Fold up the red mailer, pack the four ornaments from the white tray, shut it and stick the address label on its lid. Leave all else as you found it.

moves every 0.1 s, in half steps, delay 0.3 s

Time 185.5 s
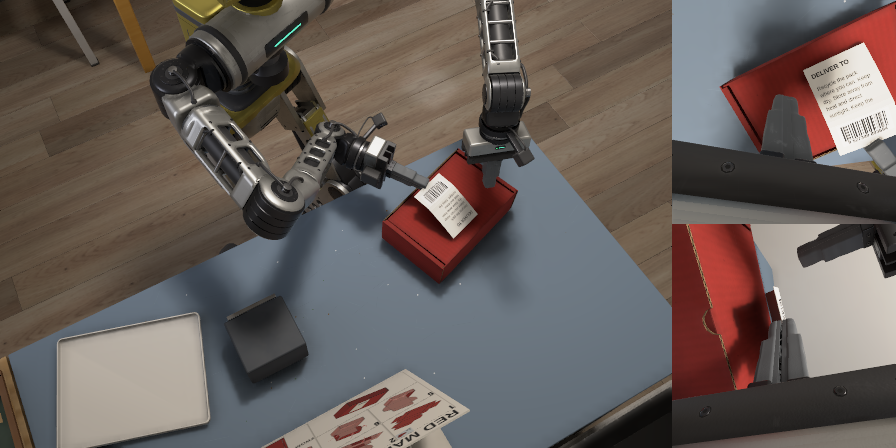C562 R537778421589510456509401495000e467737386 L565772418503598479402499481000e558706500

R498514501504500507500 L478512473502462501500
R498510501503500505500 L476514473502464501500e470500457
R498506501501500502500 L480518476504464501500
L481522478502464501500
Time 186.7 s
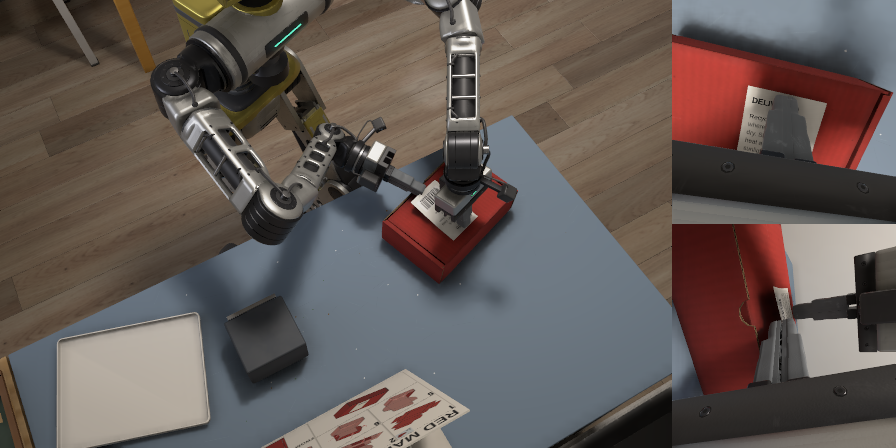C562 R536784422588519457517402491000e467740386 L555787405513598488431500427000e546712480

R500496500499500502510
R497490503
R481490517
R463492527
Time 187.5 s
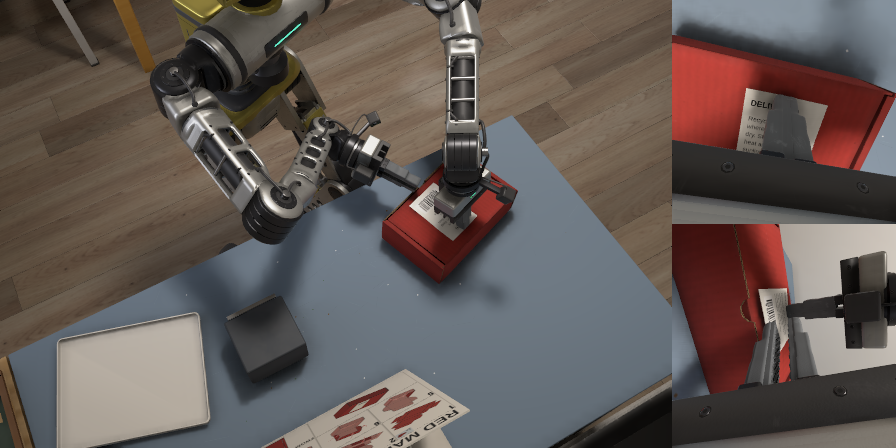C562 R531782426588520457518402491010e466740385 L555788405513598488431500427000e547713480

R458488433e394490456
R475496427e396484465
R480496424e393484475
R477494425e386490483
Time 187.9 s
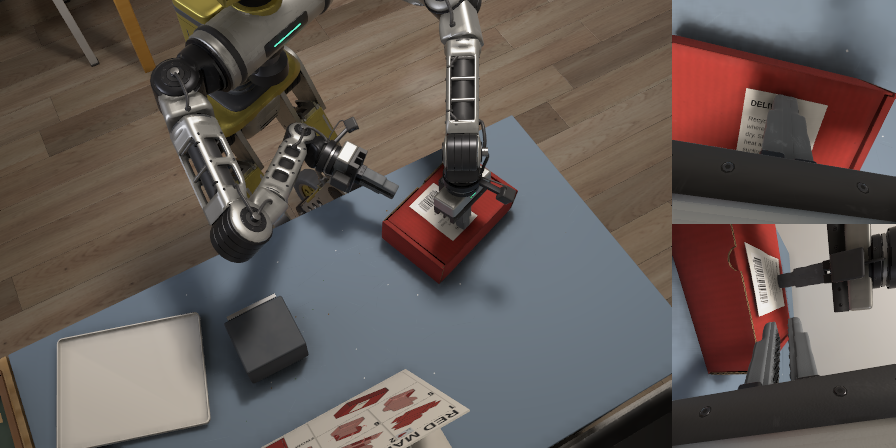C562 R520779417588520456518402491019e451742377 L555788405513598488431500427000e547713480

R478490436e398492493
R480492451
R489496472
hold
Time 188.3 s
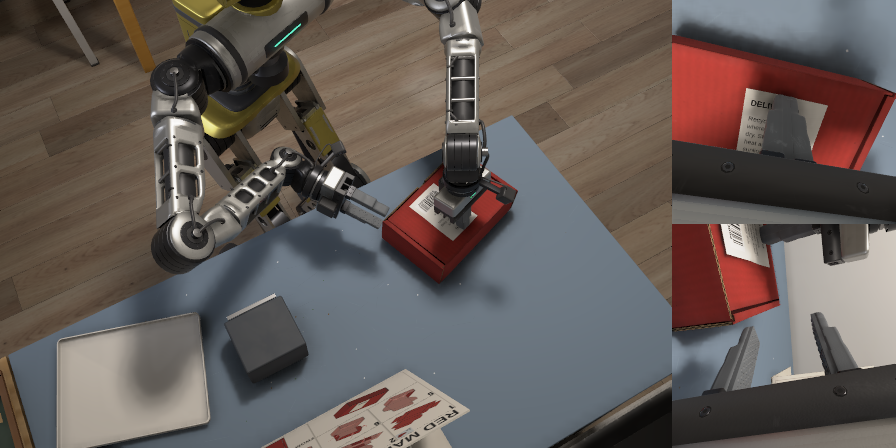C562 R515777401588520456518402491050e428739371 L555788405513598488431500427000e547713480

hold
hold
hold
hold
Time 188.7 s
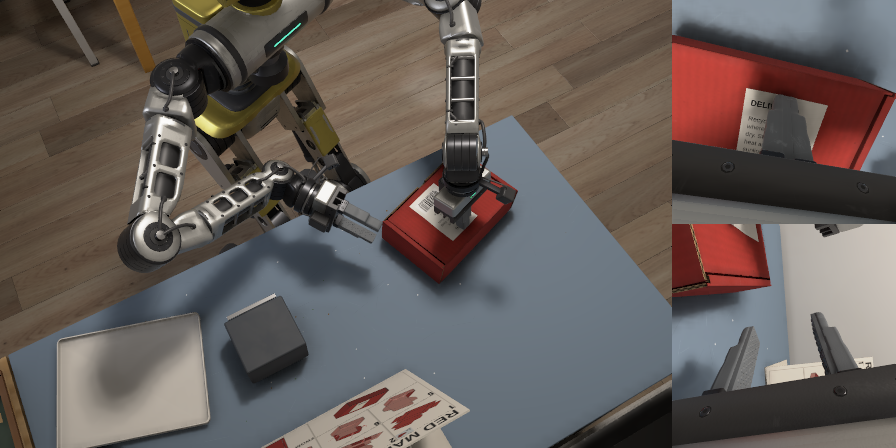C562 R512776395588520457518402492050e417737371 L555788405513598488431500427000e547713480

R502502499
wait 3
L498494501
L492480508e498476508
L472478526e504460522
L457490542e509458529
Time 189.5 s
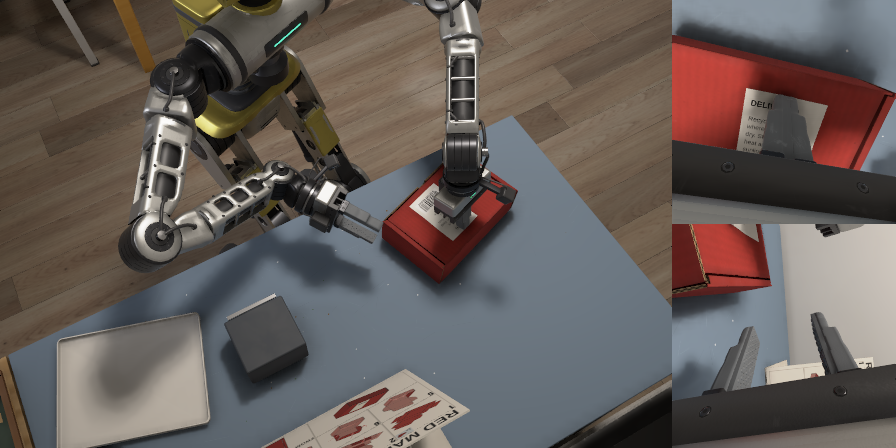C562 R512777395588520456518402492050e417737371 L555788405513598488431500427000e547713480

L468512533
L489528511
L500524500
hold
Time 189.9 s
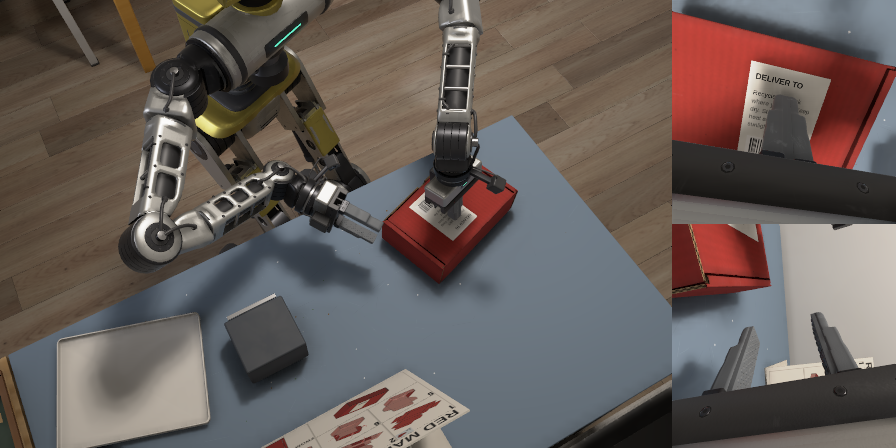C562 R512776395588520456518402492050e417737371 L548785411513598488431500427000e548706485

hold
L500504500
L497490503
L491478510
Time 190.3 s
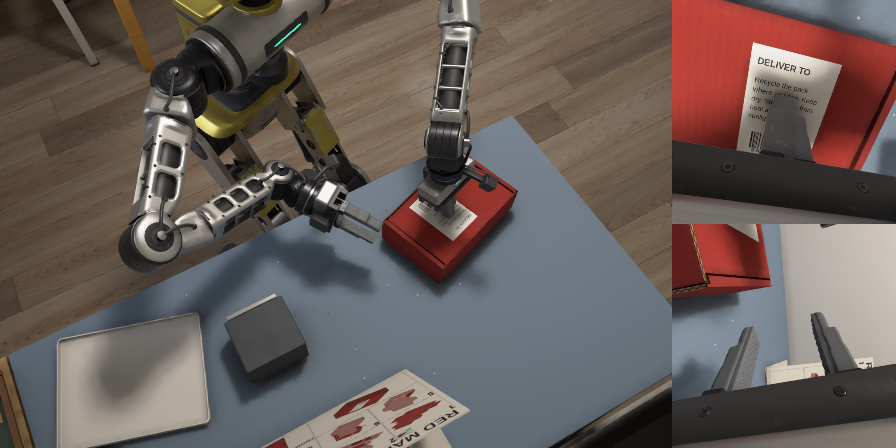C562 R512777395588520456518402491050e417737371 L548788411513598488431500427000e548707484

L472478526
L458492540e500466521
L469514531e499482510
L489528511
L498524501
